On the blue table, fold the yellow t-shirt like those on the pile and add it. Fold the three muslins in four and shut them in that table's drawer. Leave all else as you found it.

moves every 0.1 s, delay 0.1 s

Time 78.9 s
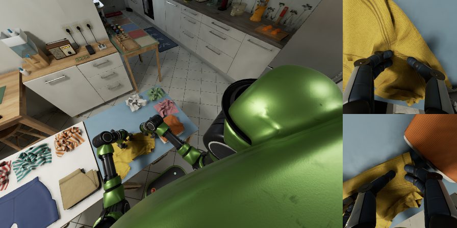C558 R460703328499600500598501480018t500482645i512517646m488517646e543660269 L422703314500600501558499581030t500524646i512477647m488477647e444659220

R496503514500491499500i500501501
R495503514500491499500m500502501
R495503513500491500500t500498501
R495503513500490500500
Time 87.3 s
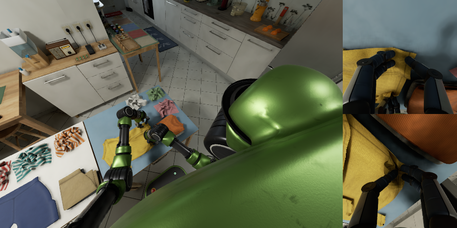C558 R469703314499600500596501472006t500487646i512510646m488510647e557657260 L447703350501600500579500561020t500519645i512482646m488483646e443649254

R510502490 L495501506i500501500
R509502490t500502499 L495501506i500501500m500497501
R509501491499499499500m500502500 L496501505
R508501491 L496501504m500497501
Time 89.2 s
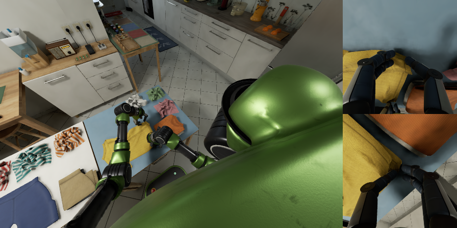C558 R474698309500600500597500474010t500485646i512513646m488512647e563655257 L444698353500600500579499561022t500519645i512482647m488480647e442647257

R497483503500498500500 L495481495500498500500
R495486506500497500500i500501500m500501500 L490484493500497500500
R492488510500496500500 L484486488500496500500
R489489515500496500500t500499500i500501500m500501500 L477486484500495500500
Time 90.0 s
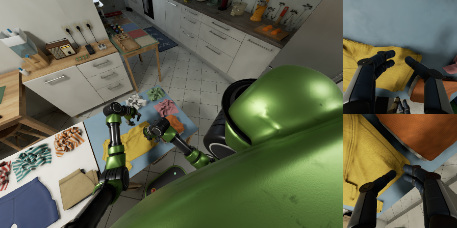C558 R469689316500600500598500480014t500484646i512515646m488515647e553658262 L433688347500600501575499566021t500519645i512482647m488481647e438649252

R478491530500496500500 L453488468499495500500
R478492531501496500500t500499500i500501500m500501500 L451489468500495500500
R478492531501496500500 L450490467500495501500
R478493530501496500500t500499500i500501500m500501500 L450490467500495501500
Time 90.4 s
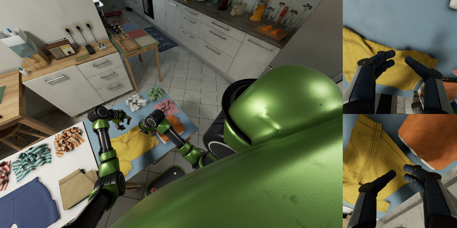C558 R462687326500600500599500485016t500483646i512516647m488516647e542660270 L418684337501600500571499570021t500519645i512482647m488481647e434651246

R479493529500496500500 L451491467499495501500
R480494528500496500500t500499500i500501500m500501500 L454493469499495500500
R482495526500496500500 L457494472500495500500
R484496523500496500500t500499500i500501500m500501500 L461495474500495500500
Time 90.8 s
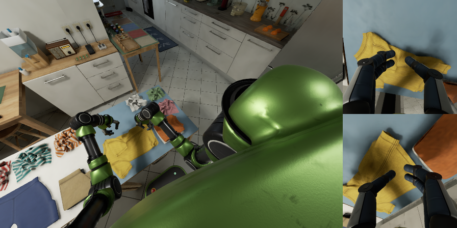C558 R455685336500600500599500490018t500482646i512517647m488517647e532659279 L402681327500600500567500574021t500519645i512482647m488481647e430652242

R487497519500496500500 L466495477500495500500
R490498516 L472497481499495500500
R493501513501498500500 L478499484
R495504510 L482501487
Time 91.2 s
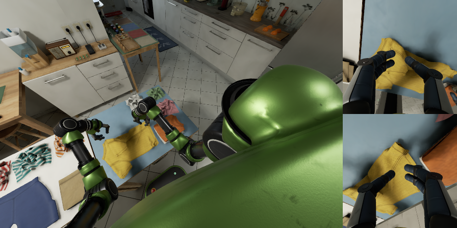C558 R451684343500600500600500494020t500481646i512518647m488518647e526658285 L390680319501600501562499578021t500519645i512482647m488481647e427652239

R497506508 L486502490
R499506506 L490503493
R500505504 L494502495
hold
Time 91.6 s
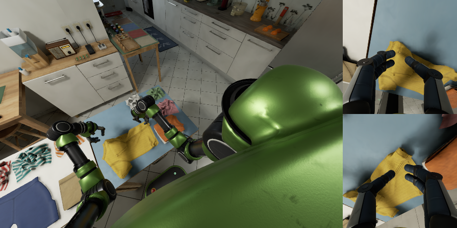C558 R449685346500600500600500495020t500481646i512518647m488518647e525658287 L384680315501600500561500579021t500519645i512482647m488481647e425652238

hold
hold
R501499499
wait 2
R501499498
hold
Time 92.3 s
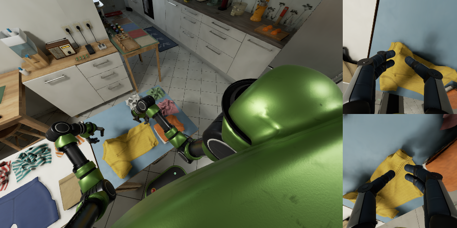C558 R449686347500600500600500495020t500481646i512518647m488518647e525657287 L384681315501600500561500579021t500519645i512482647m488481647e425652238

hold
hold
L501499499501499501500t500501500i500499500m500499500
R501500499500501501500t500498500i500502500m500502500 L501500498501494500500t500503500i500497500m500498500
R501501498500502501500t500496500i500504500m500504500 L502502496500489500500t500504500i500496500m500496500
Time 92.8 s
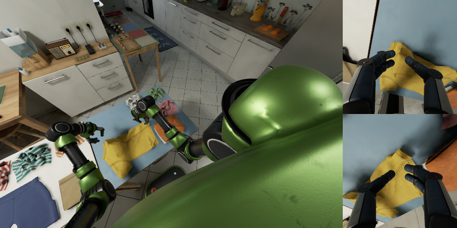C558 R449686346500600500600500495020t500481646i512518647m488518647e525658287 L384681315500600500561500579021t500520645i512482647m488481647e425652238

R501502497500504500500i500504500 L503503494500485500500t500504500i500495500m500495500
R500502497500504500500t500497500i500503500m500503500 L504504493500484500500t500503500
R500503497500504500500t500497500i500504500m500504500 L505504492500483500500t500505500i500495500m500495500
R500504496500504500500t500497500 L505505491500483500500
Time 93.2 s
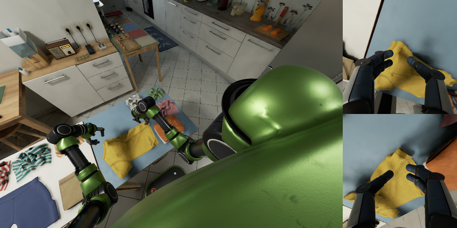C558 R449687346500600500600500492027t500477646i512522647m488521647e525658286 L384682313500600500549500587030t500524645i512477647m488477647e428654235

R500505496500504500500t500496500i500504500m500504500 L505506489500483500500t500506500i500494500m500495500
R500505496500505500500 L505507489500483500500t500503500i500496500
R501505496500505500500t500496500i500504500m500504500 L505507488500484500500t500505500i500494500m500494500
R501505495500505500500 L506507488500484500500i500496500m500496500
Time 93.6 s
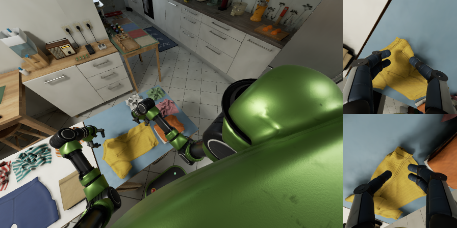C558 R449688345500600500599500487035t500473646i512526647m488526647e526658285 L386684310501600500531500595041t500530646i512472647m488472647e432656230

R501506495500504500500t500496500i500504500m500504500 L506507489500483501500t500506500i500494500m500494500
R500506495500504500500 L506508489500483501500t500503500i500497500m500497500
R500506496500504500500t500496500i500504500m500504500 L505508489500483500500t500506500i500494500m500494500
R500506496500504500500 L505508490500483500500t500504500i500496500m500496500
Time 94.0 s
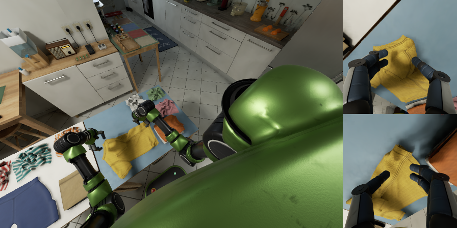C558 R449690344500600500598500482043t500469646i512530647m488529647e527658284 L387686307500600500513500599052t500535646i512466647m488466647e436658225

R500507496500504500500t500496500i500504500m500505500 L504509490500483500500t500506500i500493500m500493500
R501507496500505500500 L504509492500483500500t500503500i500497500m500496500
R501507497500505500500t500496500i500505500m500505500 L504509493500483500500t500506500i500494500m500494500
R501507497500504501500 L504509494500484500500t500504500i500496500
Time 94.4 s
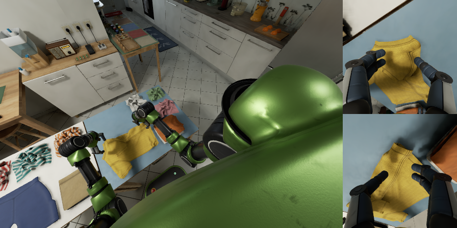C558 R449693343500600500597500477051t500465646i512533647m488534647e528659283 L388690304500600500493500600063t500540646i512461647m488460647e440659221

R501508497 L504510495500488500500t500506500i500494500m500494500
R501508498501502500500i500501500 L503511496500492500500m500496500
R501509498 L502511497t500506500i500494500m500494500
R501509498 L502512497500497500500t500504500m500496500
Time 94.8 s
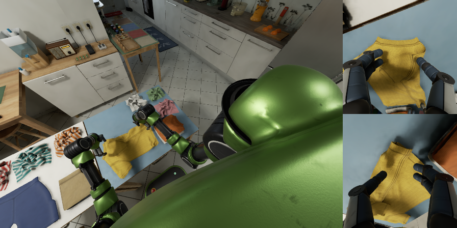C558 R449695342500600500596500473057t500463646i512537647m488537647e529659281 L389693302501600500478500598074t500546646i512455647m488455647e442659218

R501510498500500500500 L501512498500497501500t500506500i500494500m500494500
R501510498 L501512498500497501500
R501510499 L501512499
R500509499 L501512499500499500500
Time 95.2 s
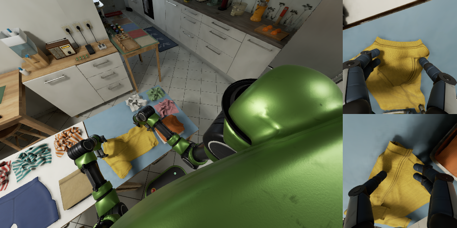C558 R449699341500600500596500473057t500463646i512537647m488537647e530659281 L390697302500600500474500597086t500552646i512449647m488449647e444659216

R500509499 L501511500
R500509499 L501510499
R501508499 L501509499
R501506500 L501508499
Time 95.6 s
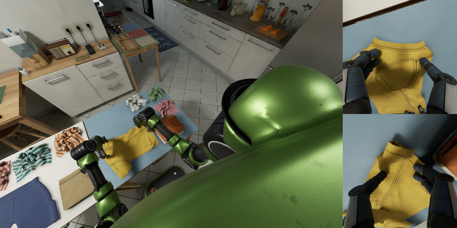C558 R449702341500600500596500473057t500463646i512537647m488537647e530659280 L390701302500600500474500596088t500553646i512448647m488448647e444660216

Rt500499500 L499505499500499500500
L498502499500498500500
Rt500498500 L496501498500497500500i500500499
L495501497500497500500
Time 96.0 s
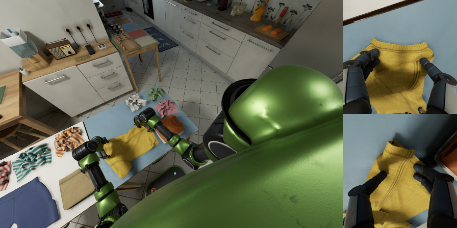C558 R448703342499600500596501473057t500463646i512537647m488537647e530659280 L389703302500600500473500596088t500553646i512448647m488448647e444660216

Rm500500499 L493500497500497500500
L493500496500497500500
L492500496500497500500i500499500
Rt500498500 L492500496500497500500
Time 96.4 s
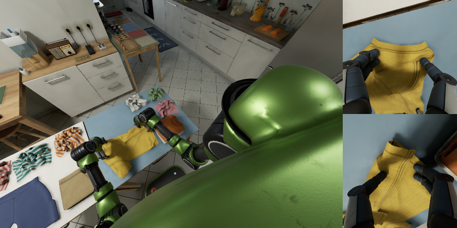C558 R448703342499600500596501473057t500463645i512537647m488537646e530659281 L387703301500600500470500595088t500553646i512448646m488448647e444660216

L492500496500497500500t500499500
L492500496500497500500
Rm500500501 L492500496500497500500
Rt500498501 L492500497500497500500
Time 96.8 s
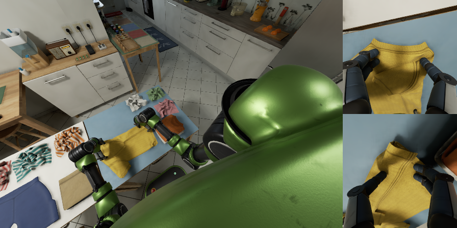C558 R448703342499600500596501473058t500462645i512537647m488537646e530659281 L385703300501600500466500594088t500553646i512448646m488448647e443659216

Ri500501500 L493500497500497501500
L494500497500497501500i500500501
L495500498500497500500
Rt500497501 L496500498500497500500
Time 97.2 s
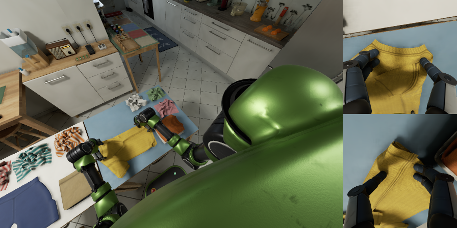C558 R448703342499600500596501473058t500462645i512537647m488537647e530659281 L382703299500600500463500593088t500553645i512448646m488448647e443659216

hold
hold
hold
hold
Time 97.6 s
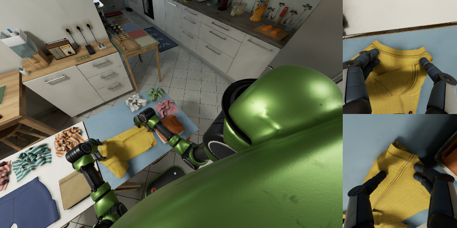C558 R448703342499600500596501473058t500462646i512537647m488537647e530659280 L381703299500600500460500592088t500553646i512448647m488448647e442659217

R501498498t500498500m500500499 L501495500500503500500i500500499m500501499
R501492497 L501489501500506500500
R501485496 L501482502500508500500
R501480496 L502479502501509500500m500499500
R501480495t500501500i500499500m500500501 L503480502501509500500
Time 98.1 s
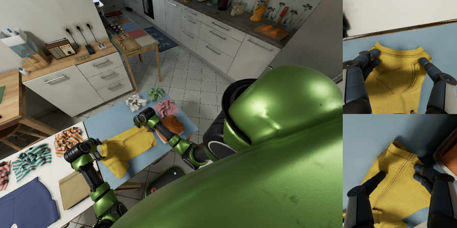C558 R449701341500600500596500473060t500460646i512537647m488537646e531659280 L381700299500600500465500594087t500553646i512448646m488449646e442659217

R501483493500499500500t500500499i500499500 L504483502500510500500m500499501
R500489490500497500500t500504499i500497500m500497500 L505489504500514500500
R498495486500494500500t500502500i500499500m500499500 L507494507500519500500
R495498480500492500500t500504500i500497500m500497500 L511497510500522500500
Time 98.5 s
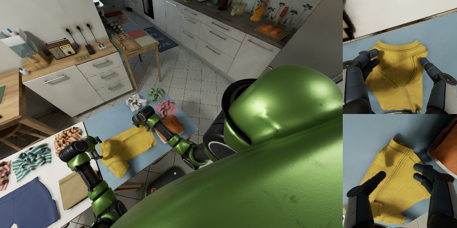C558 R449695339500600500597500474058t500461645i512536647m488536647e530659280 L382695300500600500476500597088t500553646i512448646m488448647e441659218

R493499473500491500500t500500501i500499500m500499500 L516499513500524500500
R490499466500491500500t500501500i500499500m500501500 L520499516500524500500
R488500460500491500500m500501500 L523499518501524500500
R485500456500491500500 L525499520501524500500
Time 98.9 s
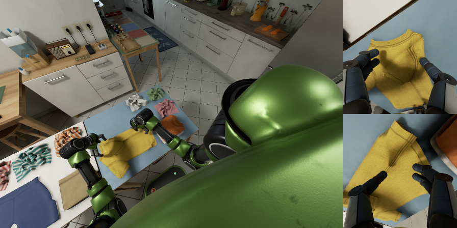C558 R446695331500600501599500483055t500463646i512535647m488535647e532659278 L387694304500600500502500600088t500553646i512448646m488448647e439659221

R484500454499491500500t500501500i500499500m500499500 L526499521501524500500
R483500453499491500500 L527499522500524500500
R483500453499491501500 L528499522500524500500
R483500455500491501500m500499500 L527499521500525500500
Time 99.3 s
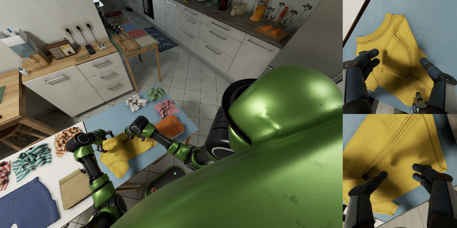C558 R441695317500600500600500493053t500464645i512534647m488535647e533660276 L395694311500600500529500596088t500553646i512448646m488448647e438658225

R484500457500491501500 L526499519500524500500
R485499461500491500500t500501500m500499500 L523498517500524499500
R487499466499491500500 L521499515500524499500
R490499473499491500500t500504500i500497500m500497500 L516499512501524500500
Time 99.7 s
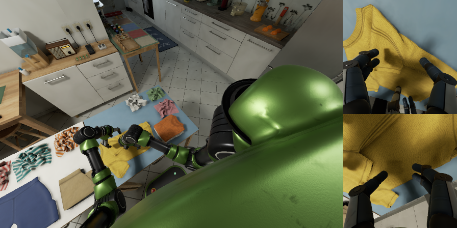C558 R435695302500600501600500504052t500465645i512534647m488534647e533660275 L403694317500600500555500584088t500553646i512448646m488448647e437657230

R493500480499491500500t500501500i500499500m500499500 L513500509501523500500
R496502487 L508502506500518500500
R498505492 L506505503500512500500
R499509495 L504509501500508500500
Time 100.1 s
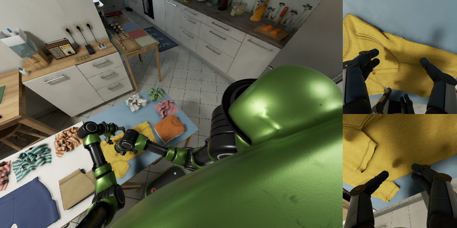C558 R432695295500600500599500513049t500467645i512533647m488533647e531659275 L408694321500600500574500567088t500553646i512448646m488448647e435655234

R499513497 L503512501500505500500
R499516498 L502515500500505500500
R500517498 L502516501500504500500
R500515498 L502516500500504500500
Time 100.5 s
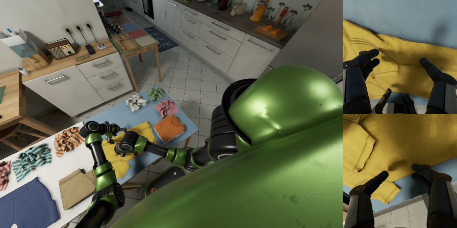C558 R432699294500600500599500514050t500466645i512533647m488533647e531659275 L409698321500600500579500561088t500553646i512448646m488448647e435655235

R501512498 L502513500500504500500
R500507499 L501508501
L500503502
R501503499 L498501503t500501500
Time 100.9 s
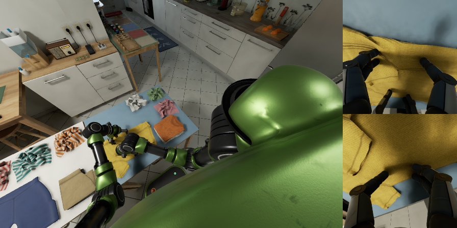C558 R431703293500600500599500514050t500466645i512533646m488533647e532659275 L409703322500600500582500557088t500553646i512448646m488448647e435655236

L497501504i500500501
Rt500499500 L496501505
L496500506m500501500
L496500506
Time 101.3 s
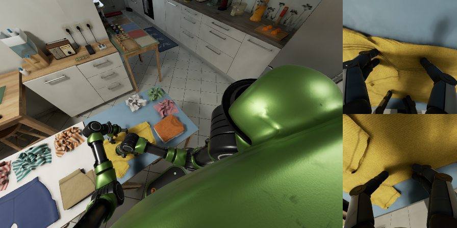C558 R431703294500600500599500514050t500467645i512533646m488533647e531660275 L408703323500600500582500557089t500553646i512447647m488447647e434654237

L495501507i500501500
Rt500499501 L495501507
Ri500499501 L495501507
Rt500498501 L495500507
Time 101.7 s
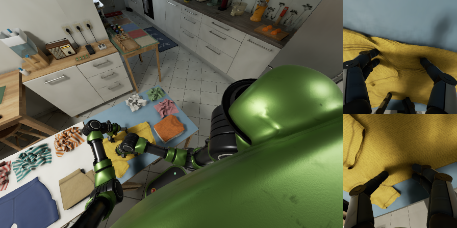C558 R431703294500600500599500514050t500466645i512533646m488533647e531660275 L407703326500600500582500557088t500553646i512448647m488448647e432653240

L495500507
L496501506
R501503499500499500500i500499500 L496501505
L497500504
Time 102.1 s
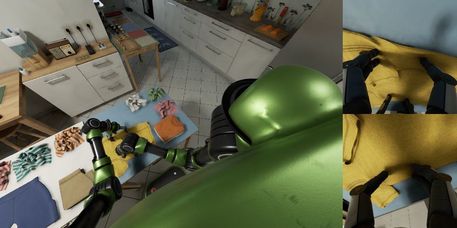C558 R431703294500600500599500514050t500466646i512533647m488533647e531660275 L405703328500600499582500557088t500553646i512448647m488448647e431652242

Rt500499500 L497500504
hold
Rm500499500
Lt500499500
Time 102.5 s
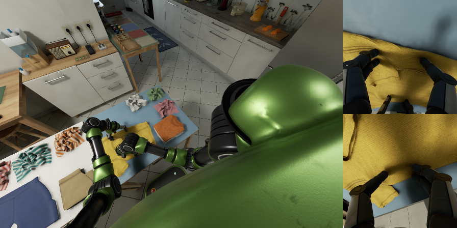C558 R431703294500600500599500515051t500466646i512533647m488533647e532660275 L404703329500600500582500557088t500553646i512448647m488448647e430652243

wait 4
R502497499t500501500i500499500 L500495499501499500500t500497500i500502500m500502500
R503491500 L500489499501498500500t500493500i500505500m500505500
R504483500t500505499i500497500m500497500 L499481499500497499500t500486500i500510500m500510500
R504477500t500509498i500494499m500493499 L500477499500496499500t500482499i500515500m500515500
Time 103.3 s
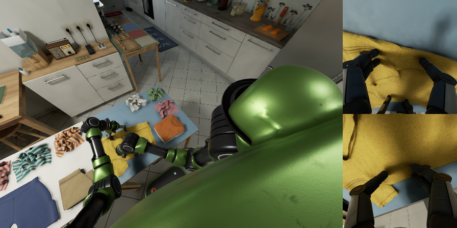C558 R431702293500600500599500515050t500466646i512532647m488533647e532660275 L404701329500600500582500557083t500550645i512450647m488450647e431652243

R505477500t500513497i500491498m500490498 L499476499500496500500t500503500i500499500m500499500
R506480501500501500500t500500501i500499500m500500501 L500480497500495500500t500507500i500497500m500497500
R508487502500503500500t500495502i500503501m500504501 L500486495500491500500
R510493503500505500500t500494502i500504501m500504501 L501491491500487500500t500501500i500501500m500501500
